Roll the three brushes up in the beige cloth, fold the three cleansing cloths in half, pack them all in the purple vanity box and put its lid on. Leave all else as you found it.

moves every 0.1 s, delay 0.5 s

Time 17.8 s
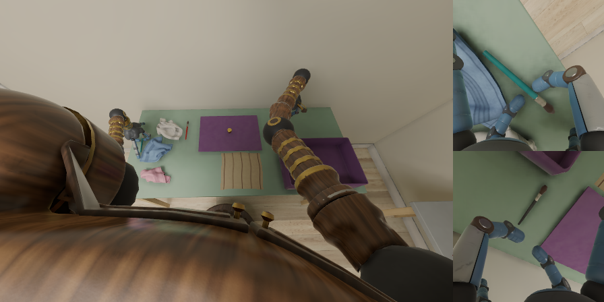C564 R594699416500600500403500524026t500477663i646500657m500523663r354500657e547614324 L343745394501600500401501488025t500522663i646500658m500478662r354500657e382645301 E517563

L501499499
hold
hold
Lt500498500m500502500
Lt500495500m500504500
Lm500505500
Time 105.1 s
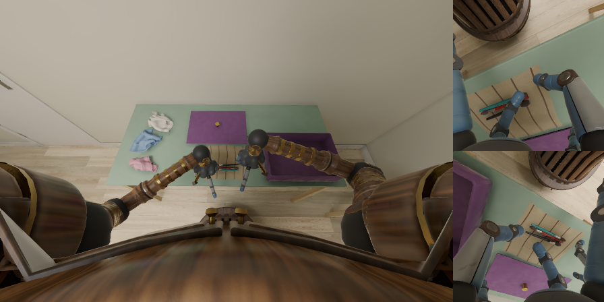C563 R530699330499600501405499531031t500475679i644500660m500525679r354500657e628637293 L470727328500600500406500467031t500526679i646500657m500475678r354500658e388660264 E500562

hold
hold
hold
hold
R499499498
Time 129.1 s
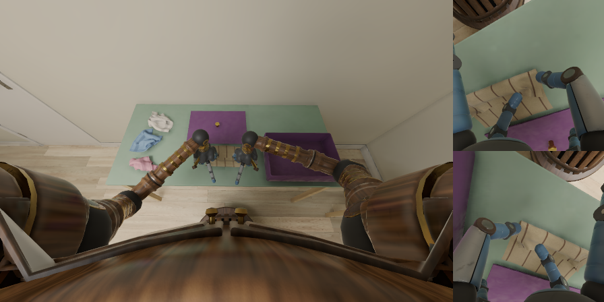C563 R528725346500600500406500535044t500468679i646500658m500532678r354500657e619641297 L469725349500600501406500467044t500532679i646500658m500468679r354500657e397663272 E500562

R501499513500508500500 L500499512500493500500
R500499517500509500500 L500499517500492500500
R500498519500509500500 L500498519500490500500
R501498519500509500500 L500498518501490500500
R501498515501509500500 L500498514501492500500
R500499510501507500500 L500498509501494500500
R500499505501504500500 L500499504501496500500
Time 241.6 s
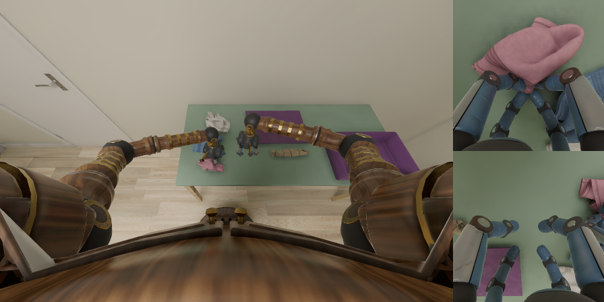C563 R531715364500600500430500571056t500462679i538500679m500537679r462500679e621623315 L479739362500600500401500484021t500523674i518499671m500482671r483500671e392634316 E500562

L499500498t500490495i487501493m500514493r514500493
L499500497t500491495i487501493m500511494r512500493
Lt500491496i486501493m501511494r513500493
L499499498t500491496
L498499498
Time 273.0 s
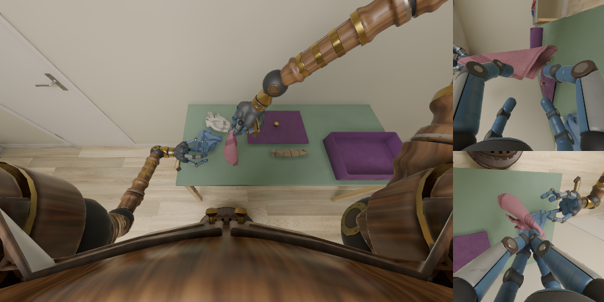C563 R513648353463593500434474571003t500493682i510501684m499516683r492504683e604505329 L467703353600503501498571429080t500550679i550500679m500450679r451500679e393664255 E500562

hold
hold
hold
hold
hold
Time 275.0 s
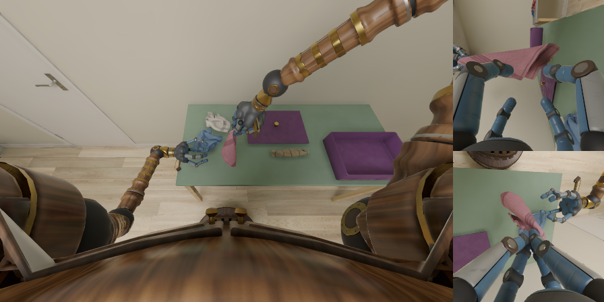C563 R513648353463593500434474571003t500493682i510501684m499516683r492504683e604505329 L467703353600503501498571429080t500550679i550500679m500450679r451500679e393664255 E500562

hold
hold
hold
hold
hold
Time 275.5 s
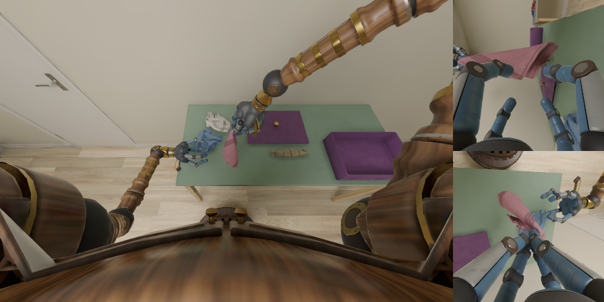C563 R513648353463593500434474571003t500493682i510501684m499516683r492504683e604505329 L467703353600503501498571429080t500550679i550500679m500450679r451500679e393664255 E500562

hold
hold
hold
hold
hold
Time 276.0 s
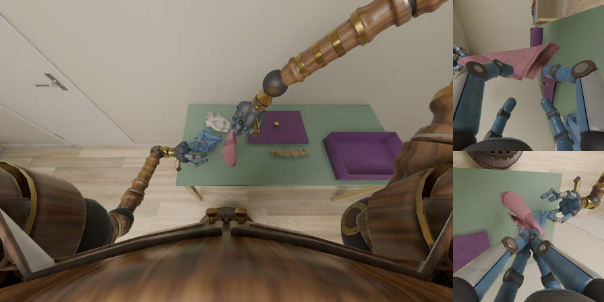C563 R513648353463593500434474571003t500493682i510501684m499516683r492504683e604505329 L467703353600503501498571429080t500550679i550500679m500450679r451500679e393664255 E500562

hold
hold
hold
hold
hold
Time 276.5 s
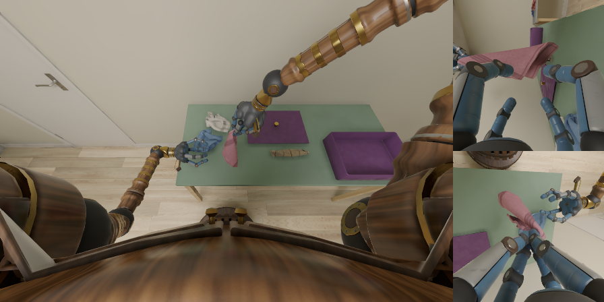C563 R513648353463593500434474571003t500493682i510501684m499516683r492504683e604505329 L467703353600503501498571429080t500550679i550500679m500450679r451500679e393664255 E500562

hold
hold
hold
hold
hold
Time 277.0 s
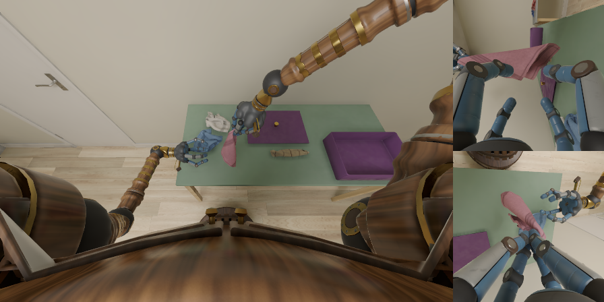C563 R513648353463593500434474571003t500493682i510501684m499516683r492504683e604505329 L467703353600503501498571429080t500550679i550500679m500450679r451500679e393664255 E500562

hold
hold
hold
hold
hold
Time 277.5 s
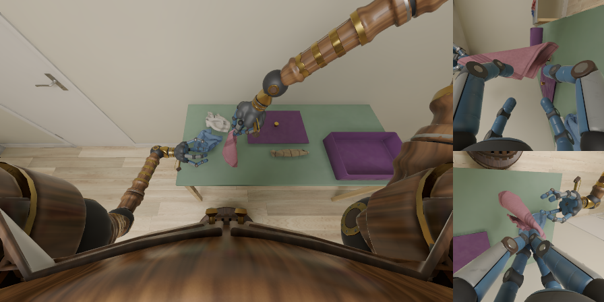C563 R513648353463593500434474571003t500493682i510501684m499516683r492504683e604505329 L467703353600503501498571429080t500550679i550500679m500450679r451500679e393664255 E500562

hold
hold
hold
hold
hold
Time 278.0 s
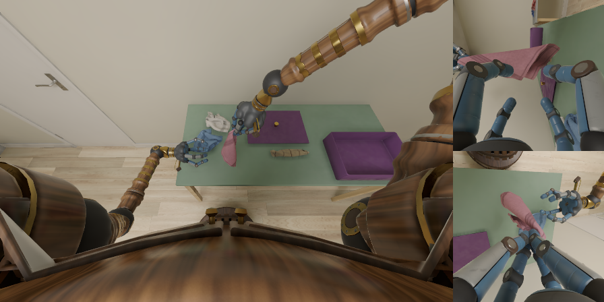C563 R513648353463593500434474571003t500493682i510501684m499516683r492504683e604505329 L467703353600503501498571429080t500550679i550500679m500450679r451500679e393664255 E500562

hold
hold
hold
hold
hold
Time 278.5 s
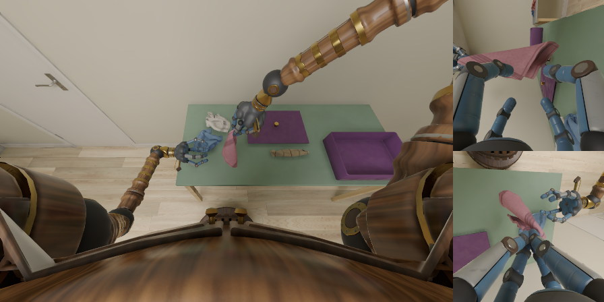C563 R513648353463593500434474571003t500493682i510501684m499516683r492504683e604505329 L467703353600503501498571429080t500550679i550500679m500450679r451500679e393664255 E500562

hold
hold
hold
hold
hold
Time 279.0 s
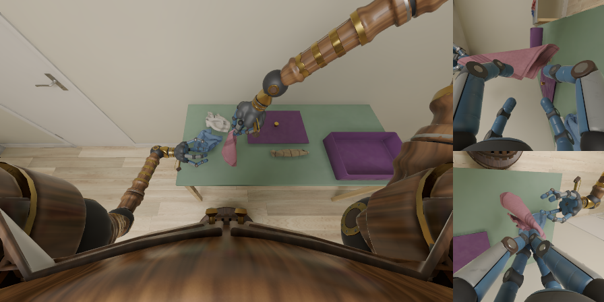C563 R513648353463593500434474571003t500493682i510501684m499516683r492504683e604505329 L467703353600503501498571429080t500550679i550500679m500450679r451500679e393664255 E500562

hold
hold
hold
hold
hold
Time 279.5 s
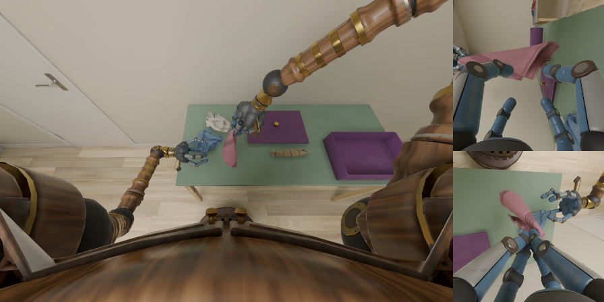C563 R513648353463593500434474571003t500493682i510501684m499516683r492504683e604505329 L467703353600503501498571429080t500550679i550500679m500450679r451500679e393664255 E500562

hold
R501499499501496500500e508510502 Lt500499500i499500500m500501500
R501499499502492499500e515516502 Li498500500m500502500r501500500
R500500500502490499500e519523504 Lt500498500
R500500500502489499500e521527504
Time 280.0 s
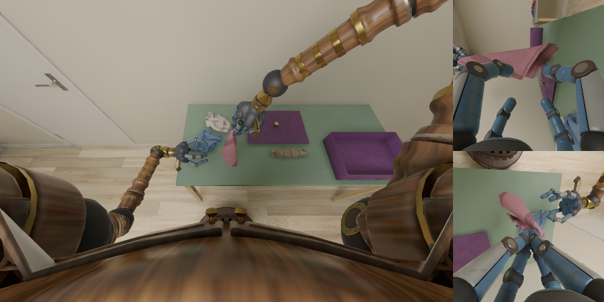C563 R513648353463593500434474571003t500493682i510501684m499516683r492504683e604505329 L467703353600503501498571429080t500550679i550500679m500450679r451500679e393664255 E500562

R501500500503488499500e520530504 Li499500500m500501500r502500500
R501501501503487498500e519530504 L502500498t500498500i498500500m500502500r502500500
R500500501503486498500e516531505 Lt500496499i494500499m500506499r505500499
R501500501503486498500e516531504 Lt500498500i498500500m500502500r502500500
R501500502503485498500e512530505
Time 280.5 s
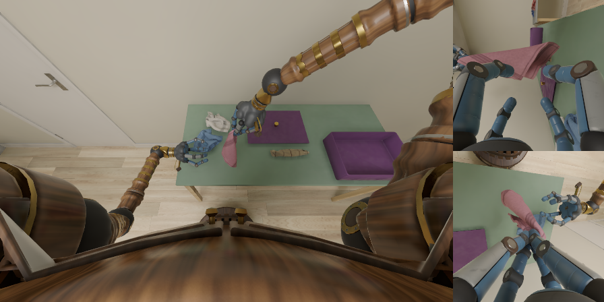C563 R513648354464593498427473563003t500493682i510501684m499516683r492504683e609510330 L467703354600503501498571429078t500549679i549500679m500451679r451500679e393664255 E500562

R501501503503484498500e509528505 L501499498500500499500i500499500m500501500
R500501502503483498500 L502499498m500501500
R500501502504482498500 Lt500499500i499500500
R500501502504482498500 L501499497r502500500
R500500502504482498500 Lt500498500i498500500m500501500
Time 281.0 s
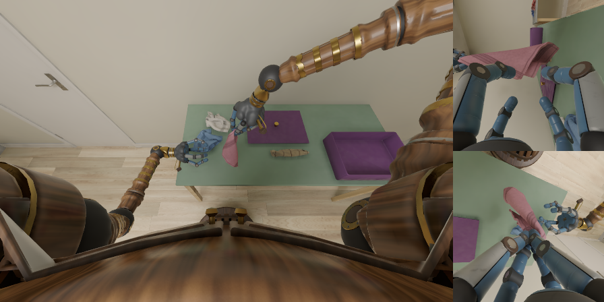C563 R513649354468595494413473541003t500493682i510501684m499515683r492504683e619525331 L468703353600503501498571429070t500545679i545500679m500455679r455500678e393664255 E500562

R500500503504482497500e491503507 L501499497t500497499i496500499m500504499r504500499
R501501503504482497500 Lt500498500i498500500m500502500r502500500
R501501502504481497500m502461473 L501499498500501499500t500497499i496500499m500504499r504500499
R501501503504481498500e489503507 L501499498t500499500i500500501m500500501r501500500
R501501503504481498500 L502500498t500498499i496500499m500503499r503500499
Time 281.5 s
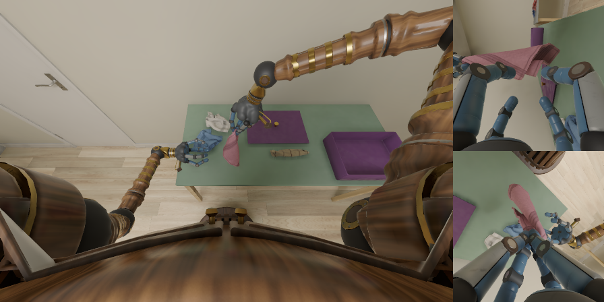C563 R514650356474596490404475509002t500493682i510501684m498515683r492503683e620534334 L468703353600502501499570429069t500545679i544500679m500456679r455500679e394665254 E500562

R501501502504481497500 L502500498t500499501i500500501m500500501r500500501
R501501502504482497500 Lt500498500i496500499m500504499r503500500
R500500502504482498500e491500505 L501499497t500500501i500500501m500500501r500500501
R500500502504482498500 L501499497
R501500503504483497500
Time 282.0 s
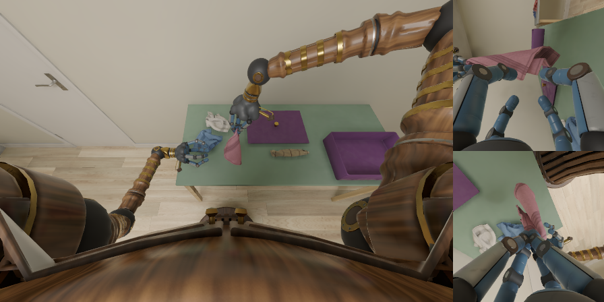C563 R514650359482598489406480473002t500493682i510501684m498515683r492503683e616535337 L469703352600501500499570429062t500541678i541500678m500459678r459500678e394665254 E500562

R501501502503483497500 L501499498500500499500t500499500m500501500r501500500
R501501502503483498500e492500504 L502499498i498500500r501500500
R501500501503484498500 Lt500496499i494500498m500506498r505500498
R501500501503485498500 L501499498t500498500i498500500m500502500r502500500
R501500500503486498500 Lt500497499i496500499m500504499r504500499
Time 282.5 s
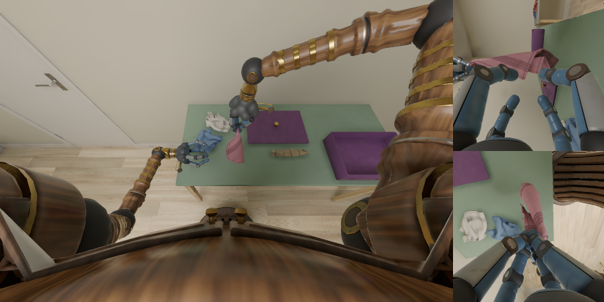C563 R515651361490599492420487441002t500493682i511501684m498515683r492503683e612536339 L469703352600501500499570429060t500540679i539500679m500460679r460500679e395665254 E500562

R501500500503487498500e494499503 L501499498t500499501i501500501m500500501r500500501
R501500500503488499500 Lt500498499i497500499m500503499r502500499
R501500500503489499500 Lt500499500i501500500m500500501r500500501
R501500500502490499500
R500499499502491499500e494499502
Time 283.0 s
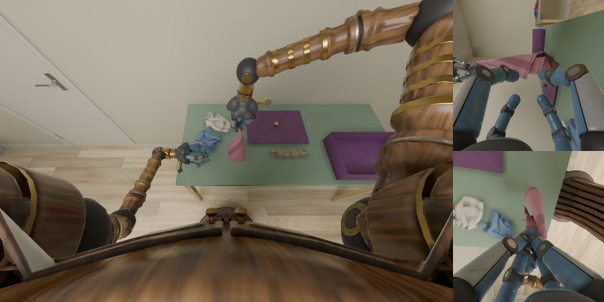C563 R515652362496600495442494419002t500493682i511501684m498515683r492503683e608535341 L470703351600500500500570429054t500538679i536500678m500464678r463500678e395665253 E500562

R500499499501494499500
hold
hold
hold
hold
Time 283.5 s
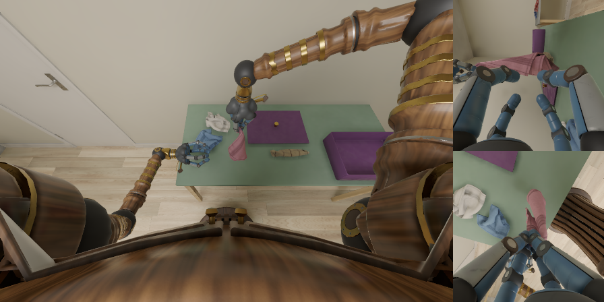C563 R516652363499600499461499408002t500493682i511501684m498515683r492503683e607535342 L470703351600500500500570429051t500536678i536500679m500465679r464500679e395665254 E500562

L501499498
R502499498 L502499498
hold
hold
hold
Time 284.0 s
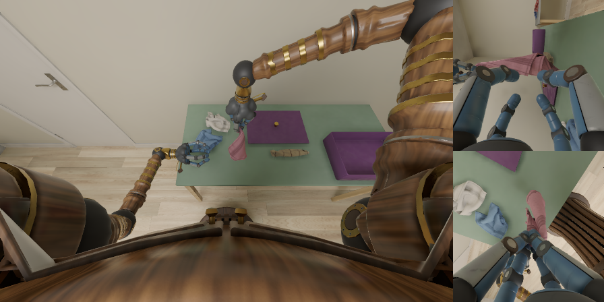C563 R516652363500600500466500406002t500493682i511501684m498515683r492503683e606534342 L470703351600500500500570429052t500536678i536500679m500464679r464500679e395665253 E500562

hold
hold
hold
hold
hold
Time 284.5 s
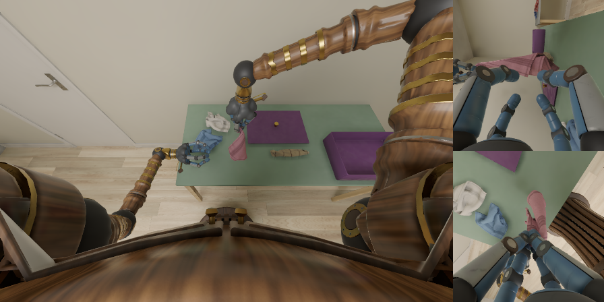C563 R516652363500600500466500406002t500493682i511501684m498515683r492503683e606534342 L470703351600500500500570429052t500536678i536500679m500464679r464500679e395665253 E500562

hold
hold
hold
hold
hold
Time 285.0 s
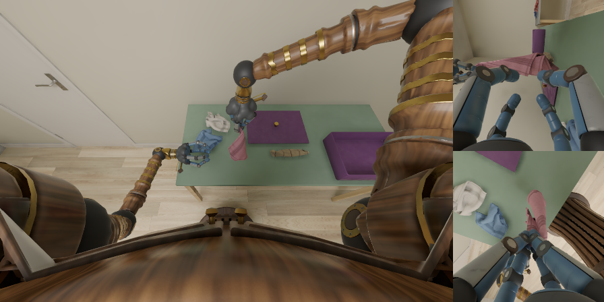C563 R516652363500600500466500406002t500493682i511501684m498515683r492503683e606534342 L470703351600500500500570429052t500536678i536500679m500464679r464500679e395665253 E500562

R501499499501497502500
R501499498502494504500
R502499497503492505500
R502498496503491505500
R503498496503490505500e514502493
R502498496504489506500e515503492
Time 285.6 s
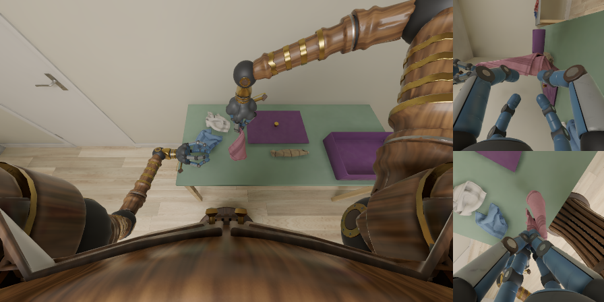C563 R516652363500600500466500406002t500493682i511501684m498515683r492503683e606534342 L470703351600500500500570429052t500536678i536500679m500464679r464500679e395665253 E500562

R503498497504488507500e519504490
R504498496504487507500
R504498495504487507500
R503498495504487508500
R504497495504486508500
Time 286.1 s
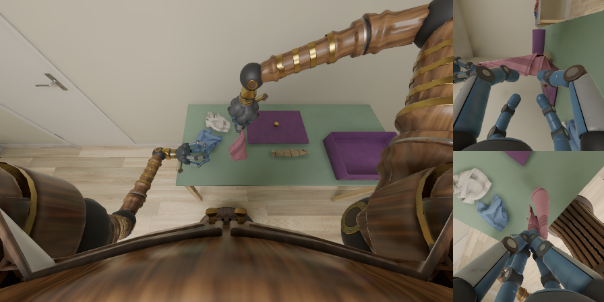C563 R516652362492600504481502402002t500493682i511501684m498515683r492503683e613535339 L470703351600500500500570429052t500536678i536500679m500464679r464500679e395665253 E500562

R504497495505486508500
R503498496505486508500
R503498495504486508500e518509486
R503498495504486507500e519509486
R503497496505486507500e520513485
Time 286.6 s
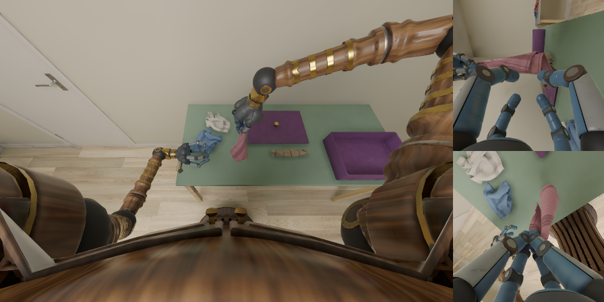C563 R517651361478597508504509400002t500493682i511502684m497515683r492503683e624538332 L470703351600500500500570429052t500536678i536500679m500464679r464500679e395665253 E500562

R503498496504487508500e519515485
R503498496504487507500
R502498496504488507500
R502499497503489506500
R502499497503489506500
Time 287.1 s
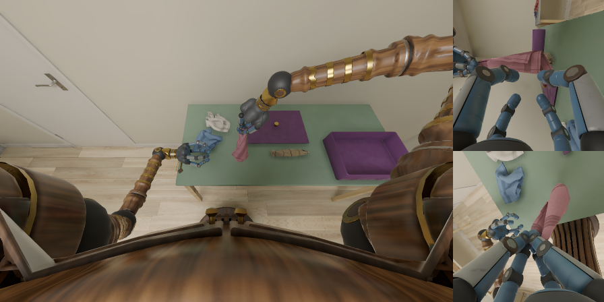C563 R518650359462592508529520406002t500493682i511502684m497515683r492503683e635542324 L470703351600501500500570429052t500536678i536500679m500464679r464500679e395665253 E500562

R501499498503490505500
R501499498503492505500
R500499498502493504500
R500499498501496502500e502508498
hold
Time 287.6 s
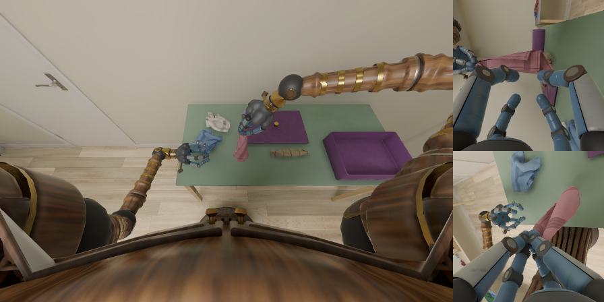C563 R519649358449586504546531417002t500493682i510502684m497515683r492503683e644550317 L470703351600501500500570429052t500536678i536500679m500464679r464500679e395665254 E500562

hold
hold
hold
hold
R499500498
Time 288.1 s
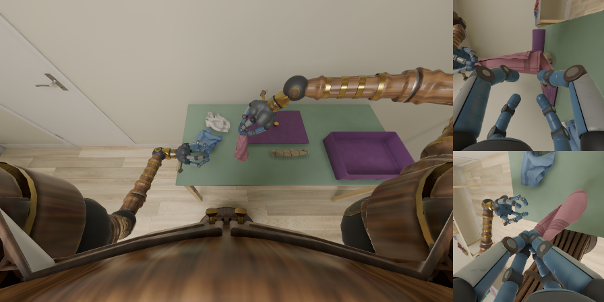C563 R519648357443582500555539426002t500493682i510502684m497515683r492503683e648558313 L470703351600501500500570429052t500536678i536500679m500464679r464500679e395665254 E500562

hold
hold
hold
hold
hold
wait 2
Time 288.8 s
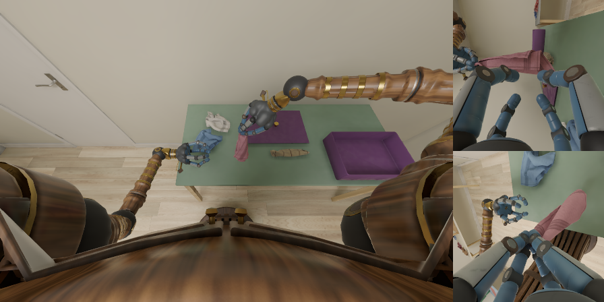C563 R519648357443582500555538426002t500493682i510502684m497515683r492503683e648558313 L470703351600501500500570429052t500536678i536500679m500464679r464500679e395665253 E500562

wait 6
L502499500500502499500i499500500r501500499
L506499501500505499500t500498499i497500499m500505498r504500498
L512498503501507500500t500495498i492500497m500510496r509500497
L515497504501507500500t500500501i499500500m500502499r501500500
L519496505500508500500t500498500i496500499m500504499r504500499
L522496505500508500500t500501501i502500502m500496502r497500502
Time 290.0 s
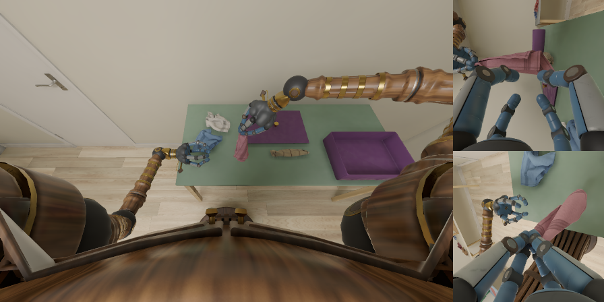C563 R519648357443582500555538426002t500493682i510502684m497515683r492503683e648558313 L470703351600500500500570429052t500536678i536500679m500464679r464500679e395665254 E500562

L524496505500509500500t500499499i499500500m500500501r501500500e501491536
L524496505500509500500t500496498i495500498m500505498r506500498e502489538
L524496505500509500500t500500501i499500500m500501500r501500500
L523497503500509501500t500498500i496500499m500504499r504500499
L520497500500508501500t500503502i504500502m500496502r496500502
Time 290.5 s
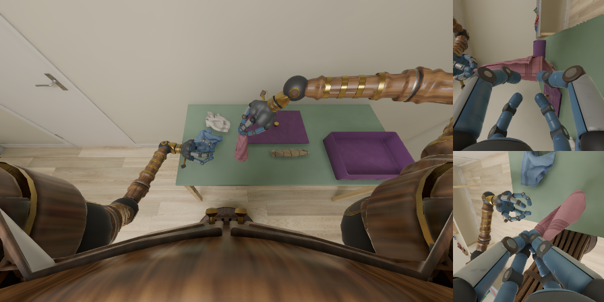C563 R519648357443582500555538426002t500493682i510502684m497515683r492503683e648558313 L478702353599500486490571430043t500533678i532500677m500470677r469500677e395663265 E500562

L517497499500507500500t500497499i496500499m500504499r504500499
L515498496500507500500t500500501i503500502m500496502r497500502
L514499495501507500500t500501500i502500501m500498501r498500501
L513499494501506500500t500501501i502500501
L512500494500506500500
